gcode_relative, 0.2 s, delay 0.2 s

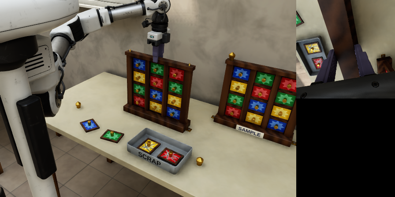R 818 -25 311, 0 0 -100, 100 0 0, 32. Base. Camera -96 -553 697, 74 46 -49, 54 -84 2

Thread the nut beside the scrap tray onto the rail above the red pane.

G91 G1 X0.0 Y0.1 Z3.4 A0.0 B0.0 C0.0 S46.2
